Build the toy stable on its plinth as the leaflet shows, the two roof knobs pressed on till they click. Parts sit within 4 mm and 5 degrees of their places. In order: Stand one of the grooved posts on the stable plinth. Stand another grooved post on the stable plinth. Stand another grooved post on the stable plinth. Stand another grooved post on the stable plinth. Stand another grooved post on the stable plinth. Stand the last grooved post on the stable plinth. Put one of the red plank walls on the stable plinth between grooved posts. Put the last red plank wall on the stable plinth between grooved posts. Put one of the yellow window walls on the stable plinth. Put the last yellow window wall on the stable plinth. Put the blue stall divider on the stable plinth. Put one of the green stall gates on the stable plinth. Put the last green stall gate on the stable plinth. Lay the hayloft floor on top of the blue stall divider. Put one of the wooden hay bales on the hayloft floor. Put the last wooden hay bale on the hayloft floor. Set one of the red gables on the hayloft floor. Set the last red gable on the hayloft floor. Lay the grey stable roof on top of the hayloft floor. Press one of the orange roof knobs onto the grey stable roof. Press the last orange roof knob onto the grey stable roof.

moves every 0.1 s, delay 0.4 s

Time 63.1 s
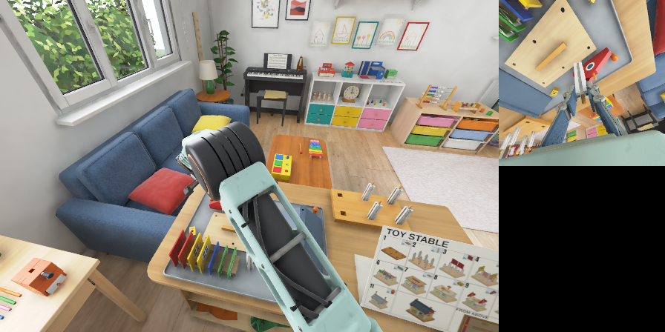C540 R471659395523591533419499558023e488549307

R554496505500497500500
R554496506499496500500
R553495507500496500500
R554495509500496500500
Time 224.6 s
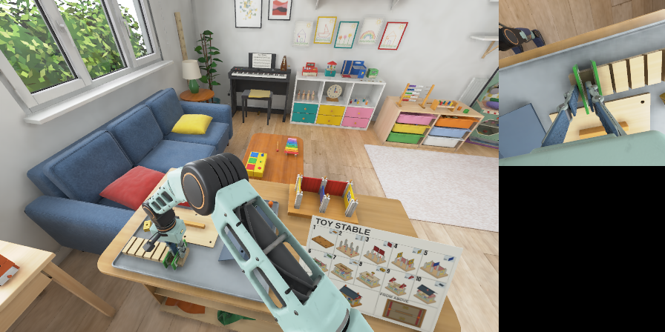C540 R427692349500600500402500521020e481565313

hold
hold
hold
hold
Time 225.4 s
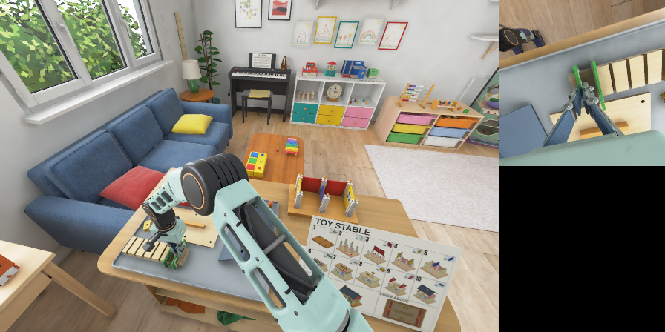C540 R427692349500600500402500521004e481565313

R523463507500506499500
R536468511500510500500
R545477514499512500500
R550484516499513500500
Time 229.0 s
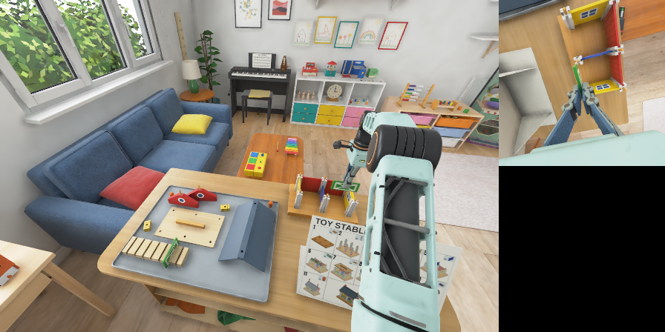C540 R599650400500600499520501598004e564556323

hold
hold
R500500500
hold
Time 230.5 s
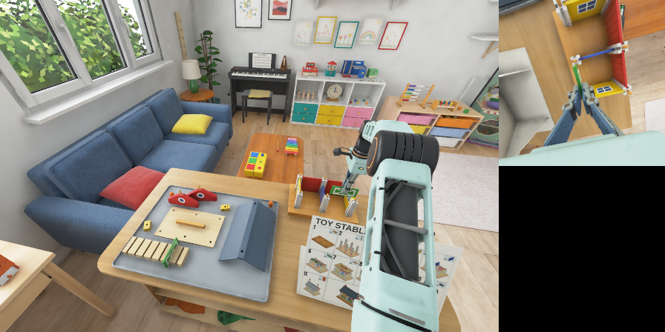C540 R600657400499600501520499598004e566560324

R500505500
R500505500
R500504500
R500504500
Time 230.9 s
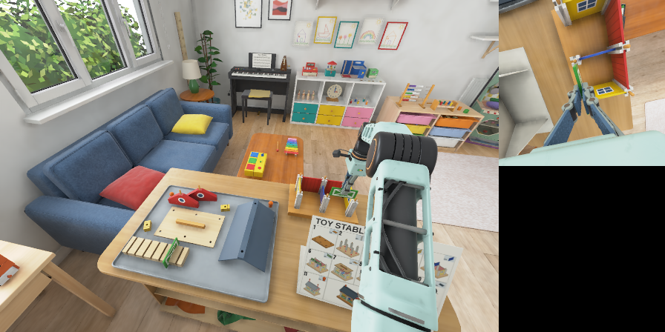C540 R600660400499600501520499598004e566561325

R500505500
R500505500
R500505500
R500505500
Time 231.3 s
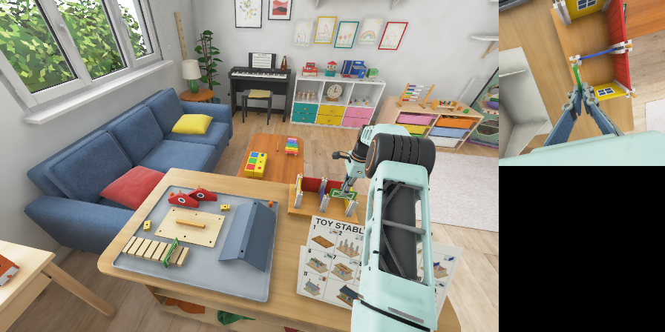C540 R600661400499600501520499598004e566562325

R500504500
hold
hold
hold
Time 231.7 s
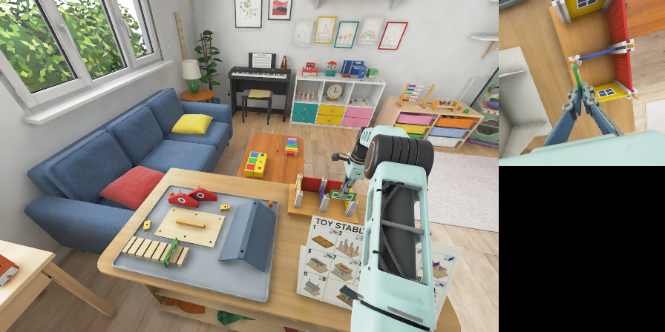C540 R600664400499600501520499598004e566563326

R500505500
R500511500
R500519500
R500523500
R500525500
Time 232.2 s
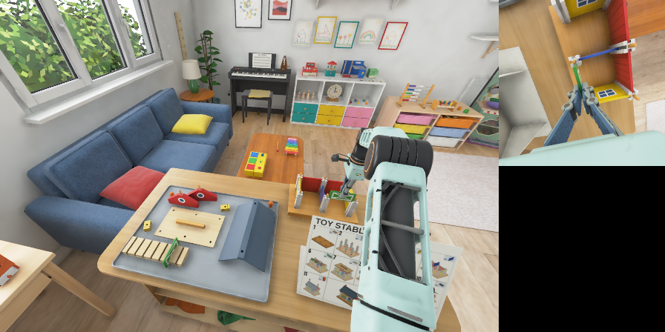C540 R600664400499600501520499598004e566563326

R501524500
R501524500
R500523500
R500519500
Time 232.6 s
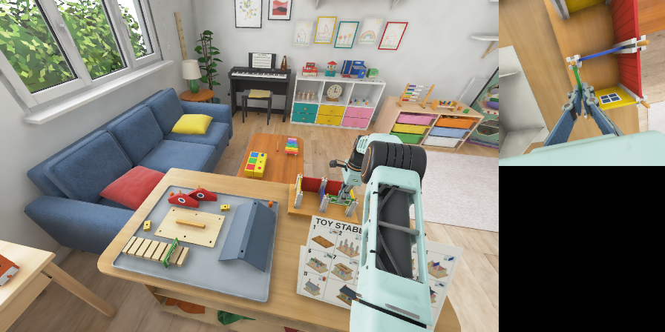C540 R600673400499600501520500598004e567567327

R500514500
R500510500
R500507500
hold
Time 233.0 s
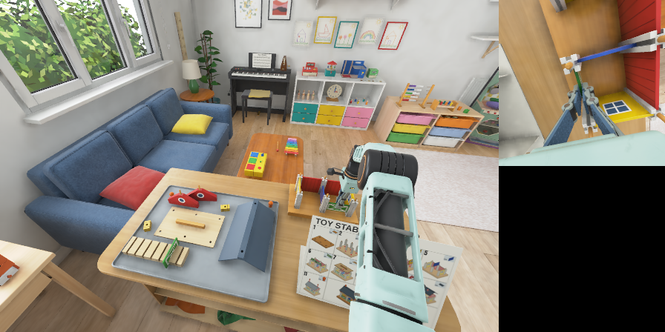C540 R600683400499600501521500598004e568574329

hold
R500500500
hold
hold
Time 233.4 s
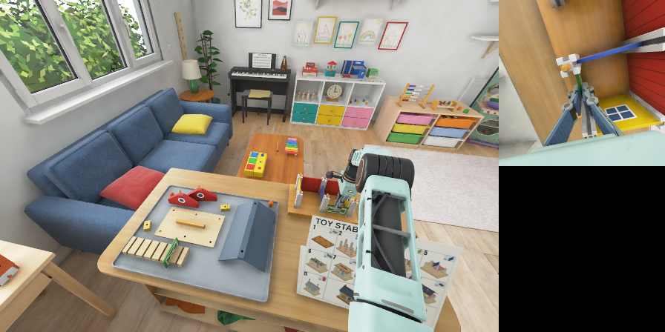C540 R600687401498600501520499598004e568577330

hold
R500500500500500500511
hold
hold
hold
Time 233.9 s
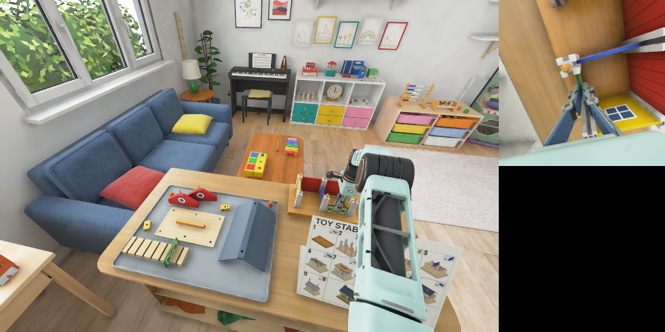C540 R600687401499600501520499598004e568577330

R500498500
R500492500
R500482500
R500467500
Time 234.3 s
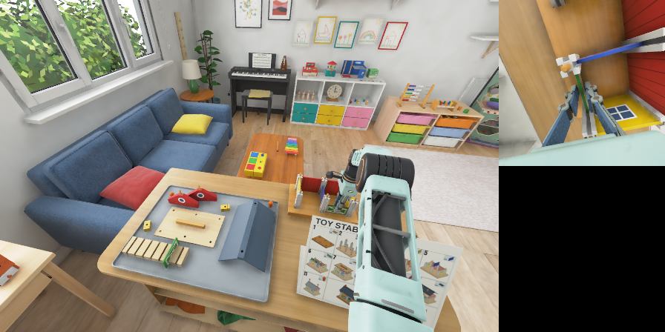C540 R600687401499600501520499598017e568577330

R498456500
R493454498500498500500
R484457496499496500503
R472466492499493501500
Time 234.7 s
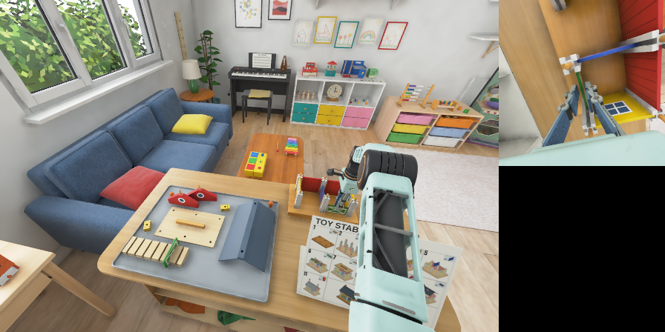C540 R600681400499600501520499598017e568574329

R461476490499491501500
R453485487499489500500
R448492486500487500500
R448499485500487500500
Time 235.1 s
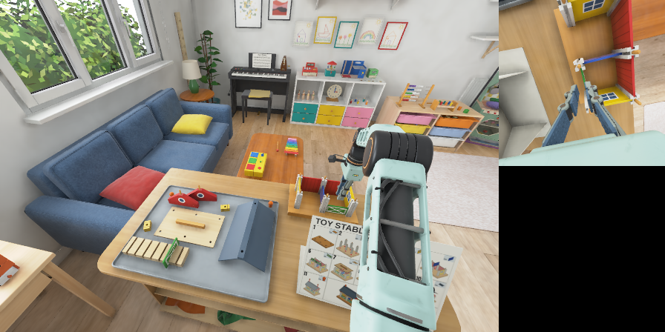C540 R595662399499600501516499599019e564560325

R449502486499487500500
R447504486499487501500
R448504486499487501500
R448504485499487500500
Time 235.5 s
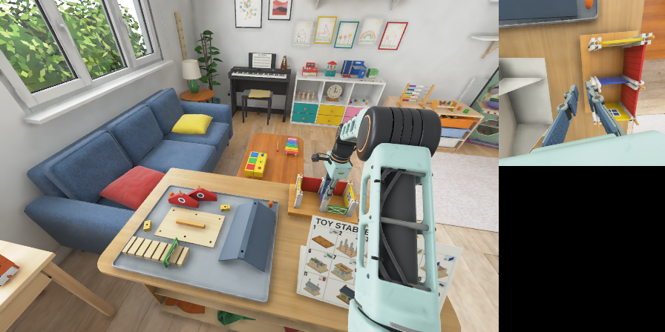C540 R575657394499600501499499600020e555546320

R448503486500487500500
R448504486500487500500
R449504486500487500500
R447504485499487500500
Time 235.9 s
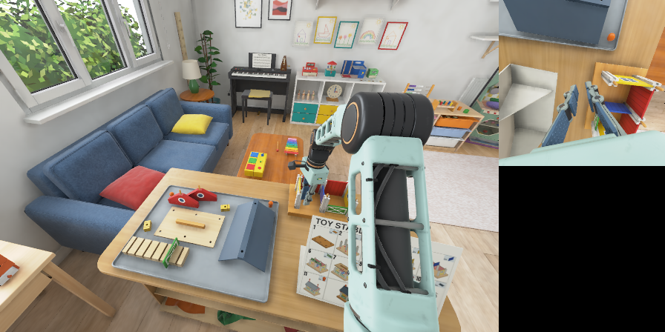C540 R552658387498600500479499598020e545539317

R448503486499488500500e482497496
R448504486500487500500
R449504486500487500500
R447504485500487500500
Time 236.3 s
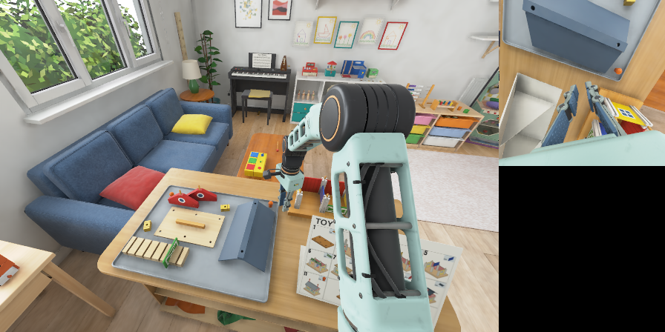C540 R529660381499600500460499592020e535535314

R449504486500487500500
R448505486500487501500
R448505486500487501500
R448504485500487500500
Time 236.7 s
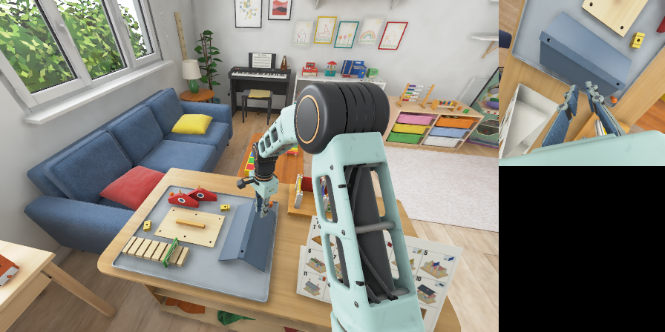C540 R506662375500600500443500582020e526534312

R448503486500487500500
R449504486500487500500
R449504486500487500500
R448504486500488500500
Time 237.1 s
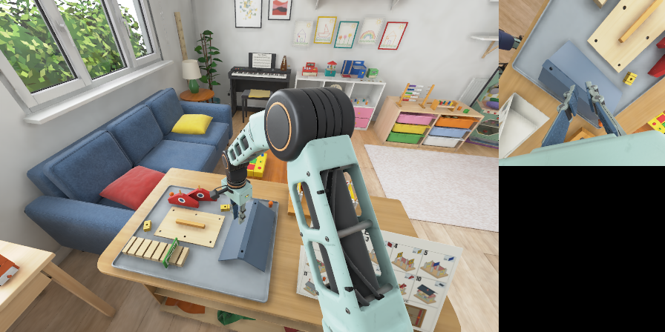C540 R483664369500600500428500569020e515536311

R447505486500487500500
R448505486500487501500
R448505486500487501500
R449506486501487500500e476520499
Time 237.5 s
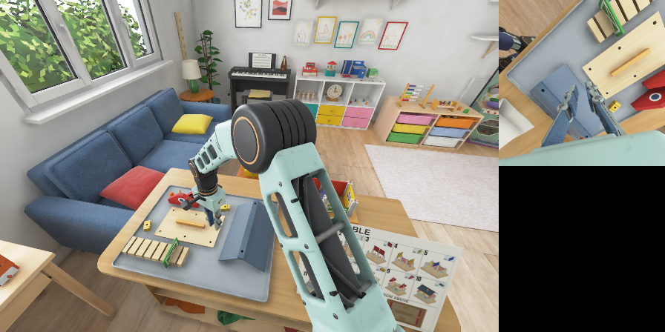C540 R460665362500600499416501554020e504540310

R449511486501488500500e475524500
R455518488500489501500e474527500
R464525490500491501500e477528500
R478528494500494501500
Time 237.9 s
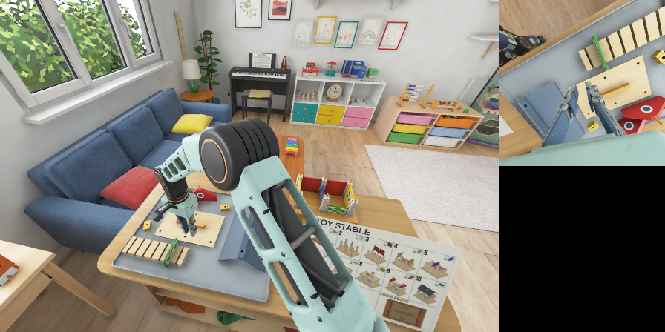C540 R437667357500600499407501536020e492547309

R489526497
R497519499
R499511500501500501500
R501505500
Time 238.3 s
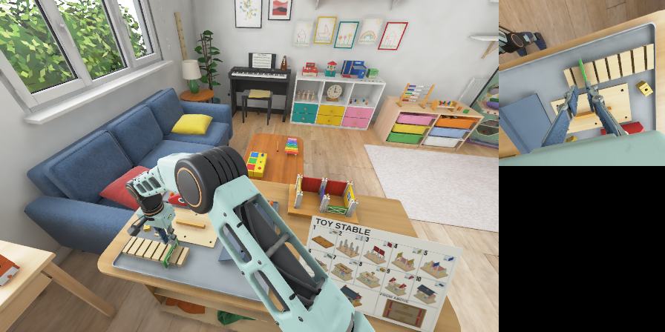C540 R420676351501600500402501522020e481559309

hold
hold
hold
hold
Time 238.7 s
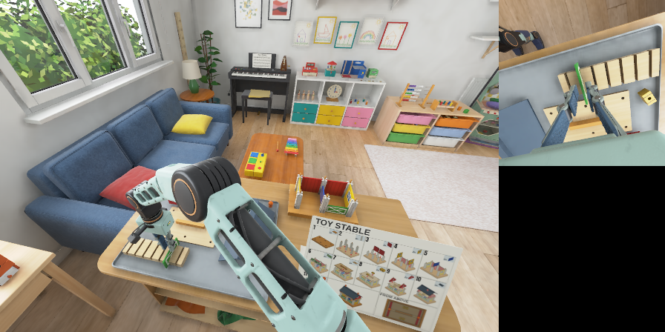C540 R418683351500600500402500520020e478565310

R500505500
R500510500500501500500
R500515500
R500517500
R501515499
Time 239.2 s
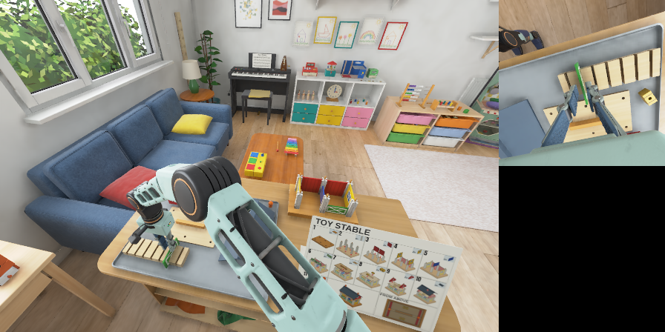C540 R418684351500600500402500521020e478565310

R500509500
R500504500
hold
hold
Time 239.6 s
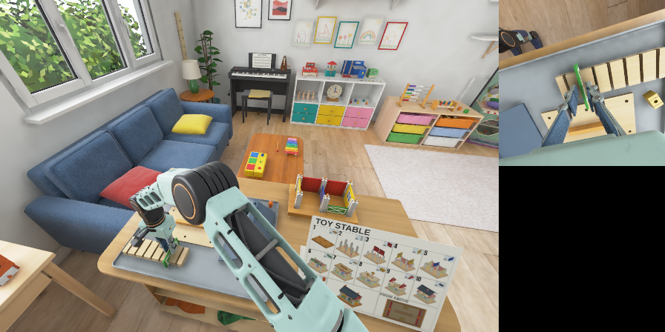C540 R418689351500600500402500521020e477569311

R500500500500500500480
hold
hold
hold
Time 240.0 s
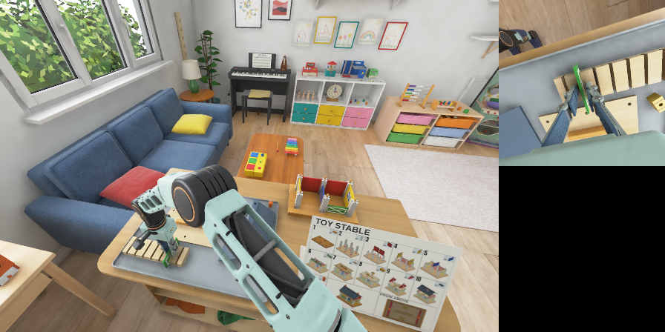C540 R418692351500600500402500521020e477571311

hold
hold
hold
hold
